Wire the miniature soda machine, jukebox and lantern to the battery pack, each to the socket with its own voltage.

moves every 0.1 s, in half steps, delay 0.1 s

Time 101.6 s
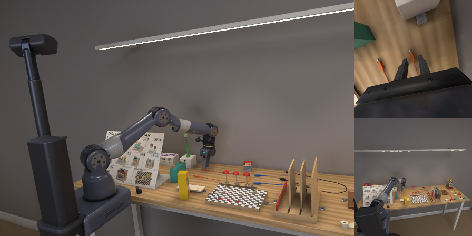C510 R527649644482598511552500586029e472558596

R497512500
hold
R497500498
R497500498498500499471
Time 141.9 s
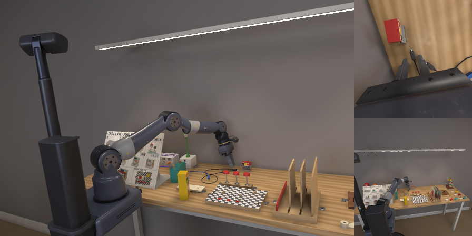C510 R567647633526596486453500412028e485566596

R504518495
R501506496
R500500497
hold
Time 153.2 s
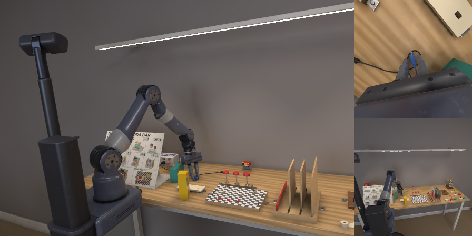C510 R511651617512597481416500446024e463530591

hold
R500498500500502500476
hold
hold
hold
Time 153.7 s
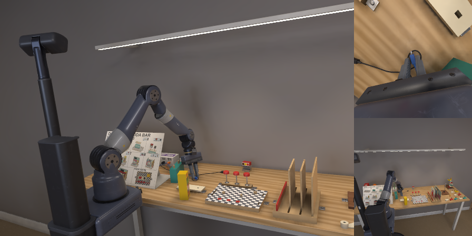C510 R511650617512597481415500447012e463530591

R500500497
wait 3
R503492500
R509480504
R521458515501498498500
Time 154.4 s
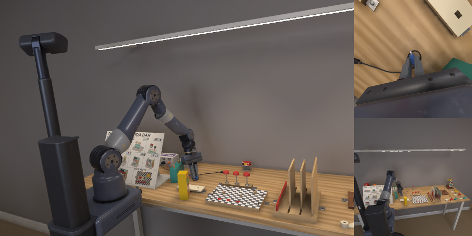C510 R512650617512597481415500447011e463530591

R530438527501496498500
R520420540500490500500
R503408547500482500500
R479408549500468500500
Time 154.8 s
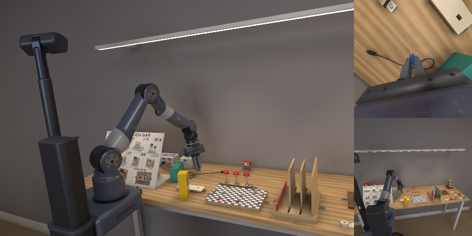C510 R516638622513597481417500444011e460527590

R462414549500454500500
R454424553500446500500
R454434558499444502500
R456444569500444503500
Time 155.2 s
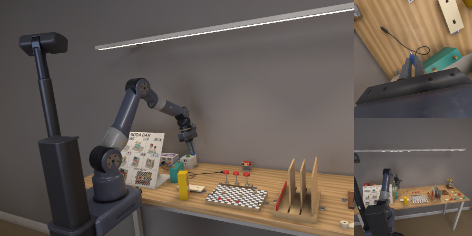C510 R509619634519597486439500421011e450519588

R455452581502442501500
R453468587500442500500
R448482594500442500500
R438502594502442501500
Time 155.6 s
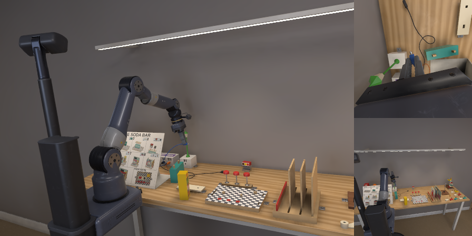C510 R499609651522597495478500403011e443517591

R429516589502442501500
R418532577502444501500
R410544568502442501500
R404550553502442501500
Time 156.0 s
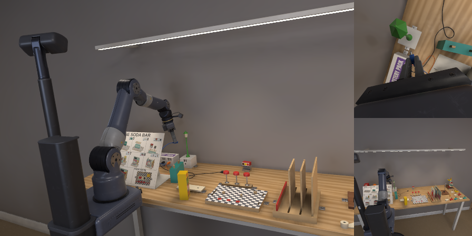C510 R482614672522597506526500403011e436521600

R399556542500442500500
R398560534500442500500
R402564522502444501500
R414566501502446501500
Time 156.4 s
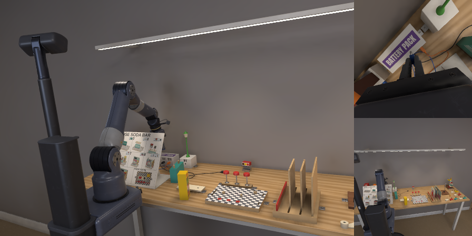C510 R463625680519597513560499420011e430523604

R432560484502450501500
R461542476502462501500
R483524475499474502500
R496510482499488502500
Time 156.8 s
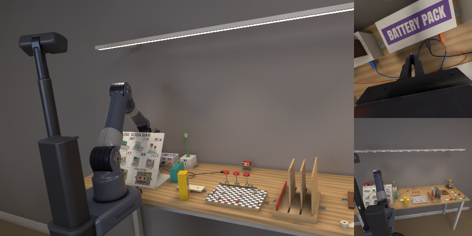C510 R448637679513597520585499447011e426524607

hold
hold
hold
hold
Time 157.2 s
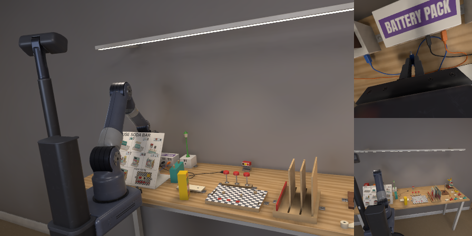C510 R447639677511597520587500451011e427524606

hold
R502498497
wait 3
R492502504
R484506511
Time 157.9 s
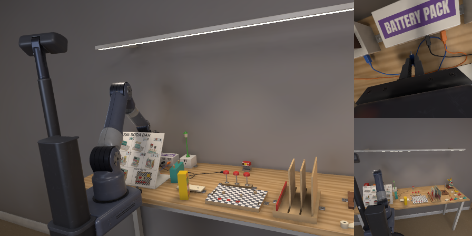C510 R447639677511597520587500451011e427524606

R477514518
R475520521
R482522521
R494520518
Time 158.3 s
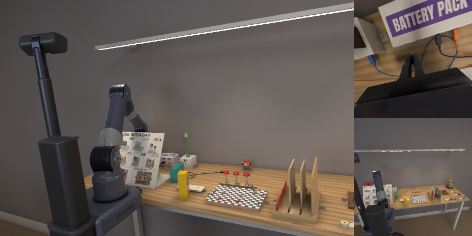C510 R442643682511597519587500451011e425526610

R504512515502500501500
R509504514
R512500514
R511498516
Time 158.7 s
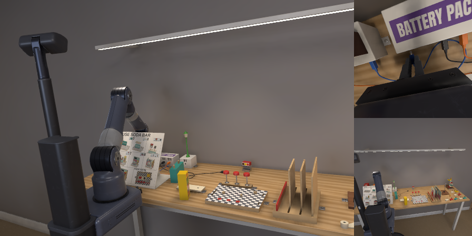C510 R443645685511597520587500451011e425530613

R511498516
R513498520
R515500524
R515500526
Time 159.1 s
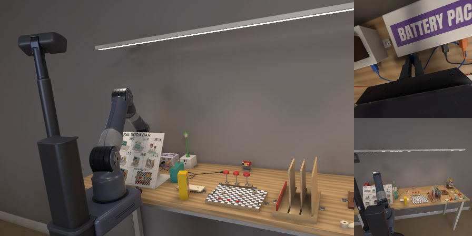C510 R444645687510598517587500451011e426532615

hold
hold
R505500506
R503498500504500498517
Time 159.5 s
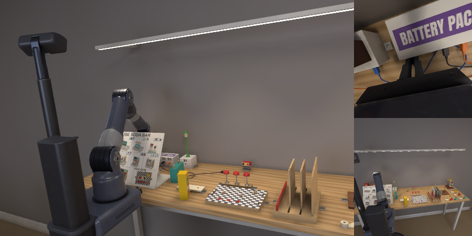C510 R445645688510598518588500452011e426533615

R501498498
hold
hold
R501496496
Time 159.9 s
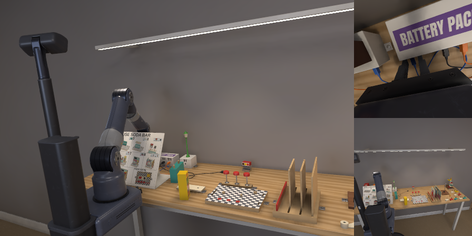C510 R445645689511597520587500452028e426532615

R499490494
R500478493500502500500
R504454488501506498500
R512432484501512498500
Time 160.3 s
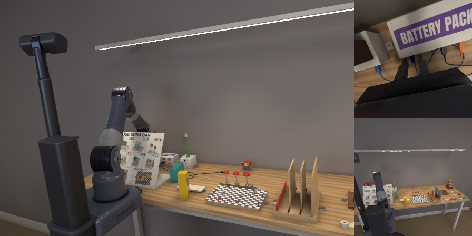C510 R445642688511597520587500451028e426531614

R532416474501518498500
R551414465500524500500
R571420455500528500500
R582436449501528498500
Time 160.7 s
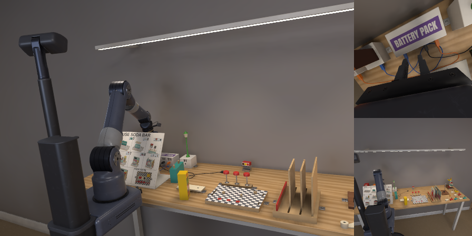C510 R453624682515597518578500438028e426522604

R593450445501528498500
R598460441501528498500
R601472441500528497500
R601480441500528497500
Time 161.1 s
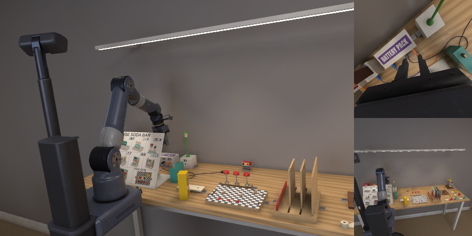C510 R474614670519597516564500423028e432516594

R604486440501528498500
R604492440501530498500
R604498440500530497500
R603504442500528497500
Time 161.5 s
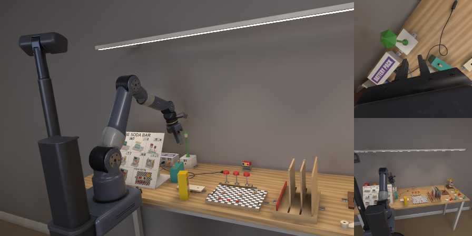C510 R497612657523597511545500411028e440516589

R603510442501528498500
R604516440501528498500
R603524442500528497500
R599532444500528497500
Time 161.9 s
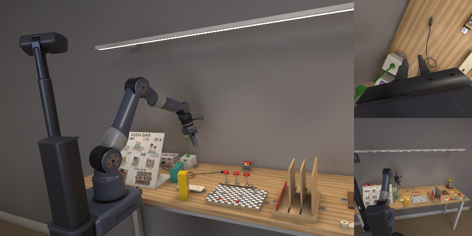C510 R519615645526596507525500403028e450519587

R595544446501528496500
R587556450501528496500
R574566458501528498500
R557570467501526498500
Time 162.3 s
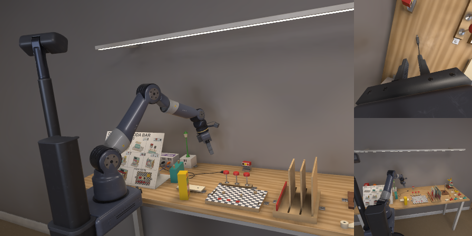C510 R540625634528596501504500400028e463528588

R535560479500518497500
R517540490500510497500
R505520496501506498500
hold
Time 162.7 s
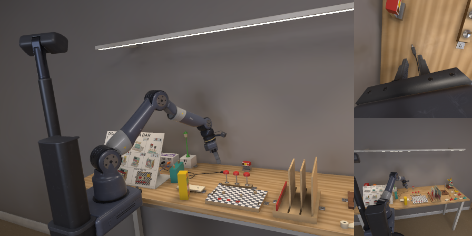C510 R547637630529596497492500400028e471537589

R498498499
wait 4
R496498499
hold
hold
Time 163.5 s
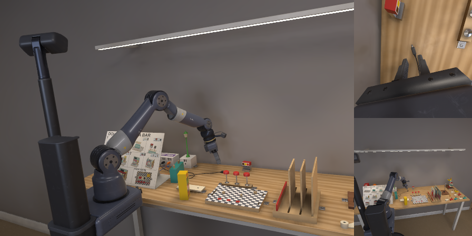C510 R547637631529596498491500400028e472537590

hold
R502508497
R508522496
R513540492500502500500
R517550490
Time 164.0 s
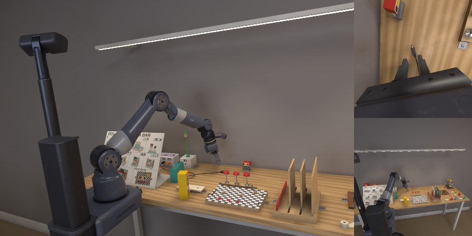C510 R548640630529596498491500400028e473538590

R516548492
R512536497
R507524498
R502514497
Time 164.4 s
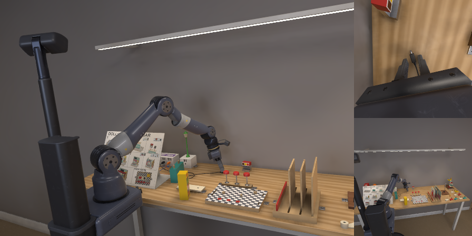C510 R551649629529596497490500400028e477545591

R501504498
hold
R498500499500500500472
hold
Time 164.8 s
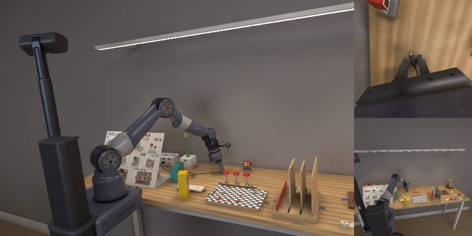C510 R552651629529596498490500400028e478547591

hold
hold
hold
hold
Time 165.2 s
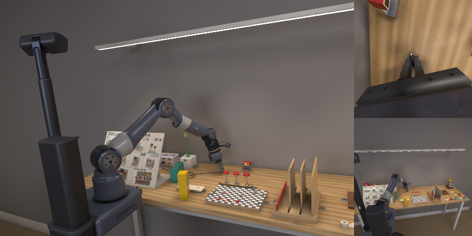C510 R552652629529596498490500400011e478547592

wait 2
R500492500498498499500
R501484506498496499500
R497472518500486500500
R484466528502474501500
R457468531500460500500
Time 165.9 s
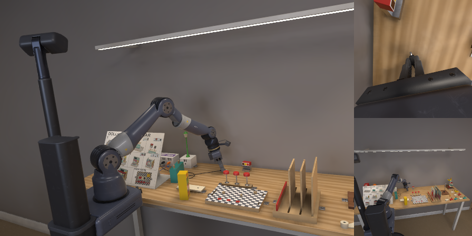C510 R552649631529596498495500400011e477546592

R433476530500452500500
R416484530502448501500
R406488530502448501500
R400488531500448500500
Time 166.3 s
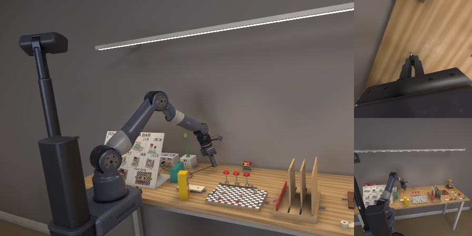C510 R539644638528596508529500404011e470536592

R396486530500448500500
R392490522500446503500
R392492515500448503500
R408492514500450500500
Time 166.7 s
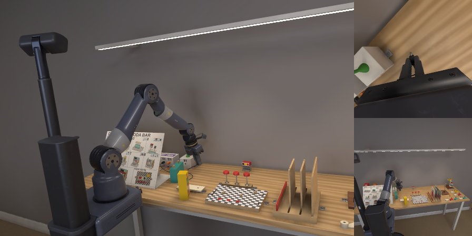C510 R516642644523596518564500423011e459527591

R426492515500456500500
R456494515500466503500
R483494513500478503500
R495496506
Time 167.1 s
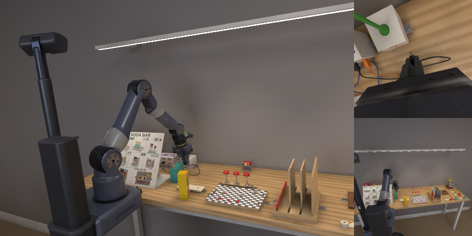C510 R500640648516596525585500448011e453522591

R499498502500498500500
hold
hold
R500500497
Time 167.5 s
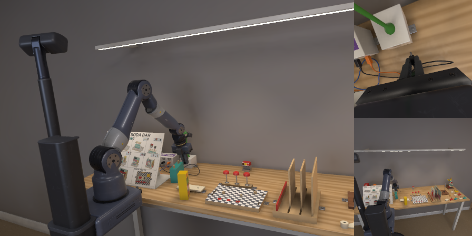C510 R500640649514596525587500452011e453522591

hold
R496502502
R488506509
R481512519
R475520527
R481522529
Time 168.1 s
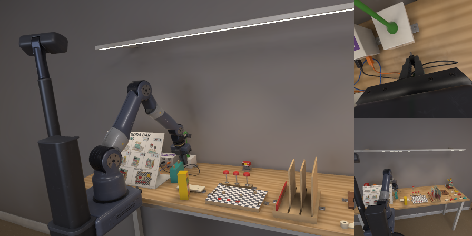C510 R498642651514596525587500451011e452523593

R493520522501498498500
R503514517
R508506516
R511500518
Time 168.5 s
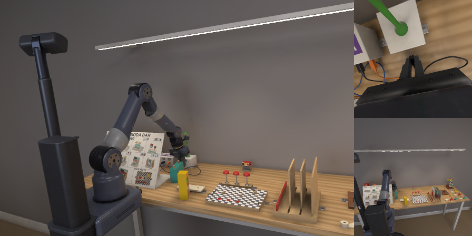C510 R496646656514596525588500452011e452527597

R511498518
R513498522
R515500521
R513500520
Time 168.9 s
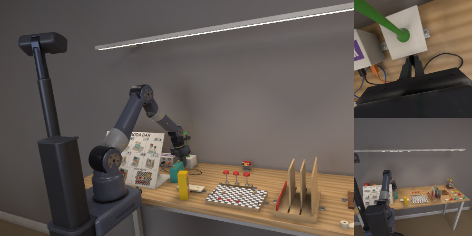C510 R497646659513596524588500452011e454530599

hold
hold
R505500506
R501498498504500498517
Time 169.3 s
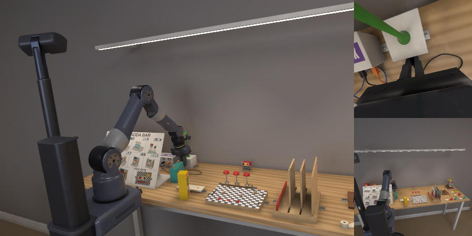C510 R497646660513596524588500452011e454530599

R500498497
hold
hold
hold
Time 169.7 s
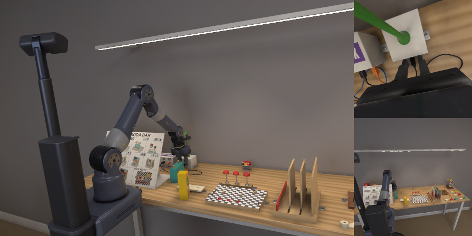C510 R497646660514596526588500452028e453529599

R499490494
R500480490
R508464479
R519450461500500500507
R529446437
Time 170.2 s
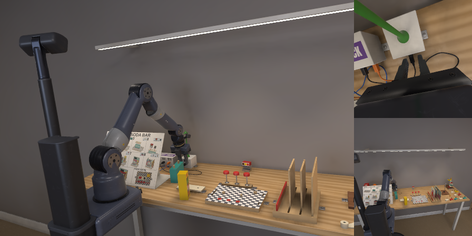C510 R498642658514596526588500452028e452526596

R535448416500500500506
R534456401
R529462390500500500505
R524466386
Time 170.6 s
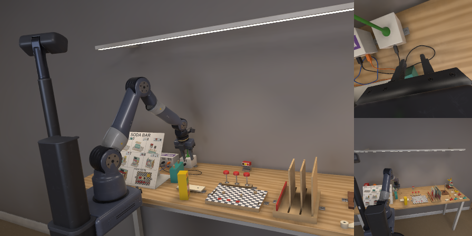C510 R505631641514596526588500452040e452518583

R518466384500500500505
R511468384
R504468386500496500505
R499468387500492500500
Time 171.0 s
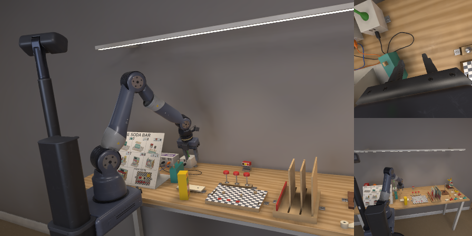C510 R509624616514595526588500452050e449511569

R492470387500490500504
R484470386500488500500
R479470387500486500505
R473470388500484500500
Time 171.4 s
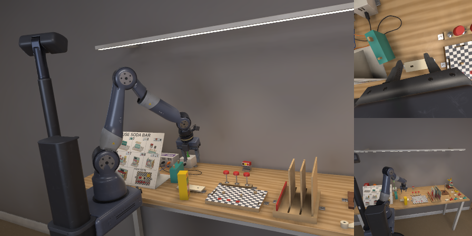C510 R508618591512595528591500459059e441505556

R468474392500484500505
R461480399500486500500
R455486412500486500500
R461494439500490500500
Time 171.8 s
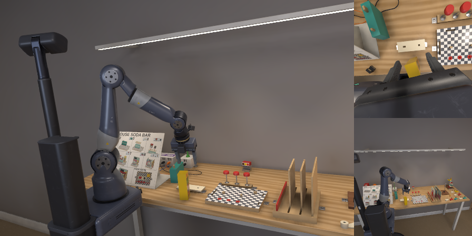C510 R501612568510595530595500469069e431502547

R472500464497494500500
R485502484
hold
R500500500500500500500
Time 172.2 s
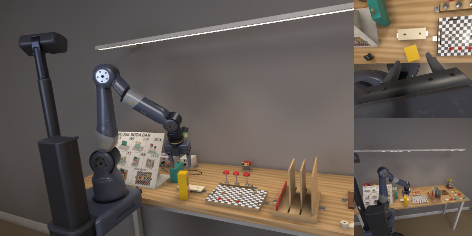C510 R495611558508595530597500474069e426501546

hold
hold
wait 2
R502502501
R503502500
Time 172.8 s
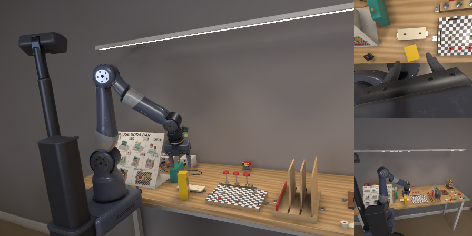C510 R495611558508595530597500474069e426501546

hold
hold
hold
R499510504
R500524510500498500497
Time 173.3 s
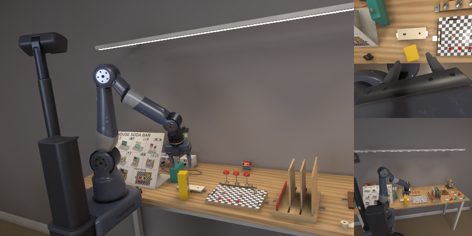C510 R496612558508595530597499474069e427501546

R501542516
R501554518
R501554518
R501546516499500502500
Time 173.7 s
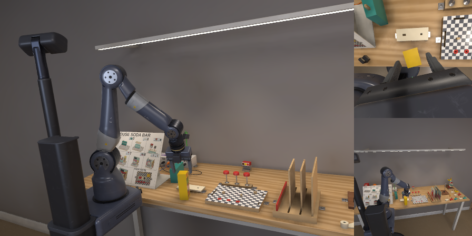C510 R496621562508595530597500475066e434503546

R500532510500500500497
R501518506500500500500
R500508503500500500497
hold
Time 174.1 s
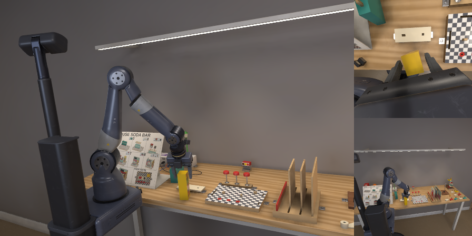C510 R496628564507595530597500475060e441505546

hold
R498498499500500500497
hold
R500500500500500500497
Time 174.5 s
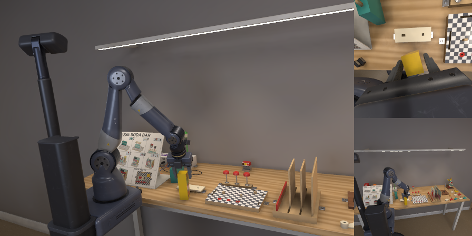C510 R496628564507595530597500476057e441505547

hold
R500500500500500500497
hold
R500498500500500500497
